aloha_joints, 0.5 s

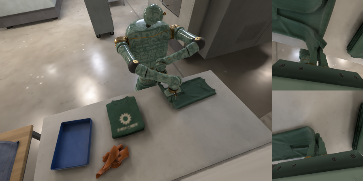R joints 97 0 -103 57 -110 95 22, 554 2 997, 0 1 -100, 8 -100 -1, 9. L joints 108 9 -110 109 119 -82 125, 361 -13 998, 0 -1 -100, 8 -100 1, 7. Torso joints 369. Base. Camera 1025 -362 1853, -60 12 -79, 29 95 -7
[1.878, 0.156, -1.913, 1.899, 2.084, -1.430, 2.175, 0.06, 1.698, 0.008, -1.802, 0.991, -1.916, 1.662, 0.387, 0.08, 0.369, 0.000, 0.000, 0.000]

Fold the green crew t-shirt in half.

[1.877, 0.160, -1.912, 1.901, 2.082, -1.429, 2.173, 0.04, 1.698, 0.002, -1.803, 0.984, -1.916, 1.663, 0.384, 0.08, 0.369, -0.005, 0.083, 0.000]
